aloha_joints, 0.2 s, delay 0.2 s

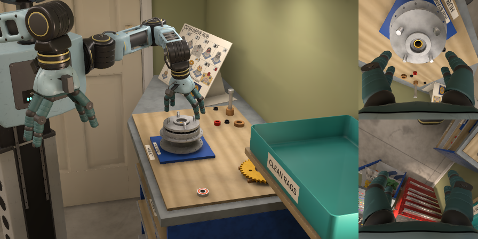R joints 132 17 -126 49 -47 102 114, 560 -191 372, 0 0 -100, 0 100 0, 112, tips 19 -66 131, 19 66 131, -19 66 131, -19 -66 131. L joints 81 104 -76 136 -93 101 -133, 292 416 153, -6 20 -98, -96 -27 1, 105, tips 19 61 131, 19 -60 131, -19 -60 131, -19 60 131. Torso joints 717. Base. Camera 1361 -612 785, -66 62 -41, 68 73 0
[1.412, 1.822, -1.334, 2.378, -1.625, 1.758, -2.321, 0.94, 0.019, 0.061, 0.131, 0.019, -0.060, 0.131, -0.019, -0.060, 0.131, -0.019, 0.060, 0.131, 2.302, 0.291, -2.199, 0.858, -0.820, 1.776, 1.990, 1.00, 0.019, -0.066, 0.131, 0.019, 0.066, 0.131, -0.019, 0.066, 0.131, -0.019, -0.066, 0.131, 0.717, 0.000, 0.000, 0.000]

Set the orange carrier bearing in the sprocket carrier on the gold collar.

[1.423, 1.811, -1.315, 2.371, -1.606, 1.778, -2.319, 0.84, 0.019, 0.054, 0.131, 0.019, -0.053, 0.131, -0.019, -0.053, 0.131, -0.019, 0.053, 0.131, 2.301, 0.291, -2.199, 0.858, -0.820, 1.776, 1.990, 1.00, 0.019, -0.066, 0.131, 0.019, 0.066, 0.131, -0.019, 0.066, 0.131, -0.019, -0.066, 0.131, 0.717, 0.000, 0.000, 0.000]
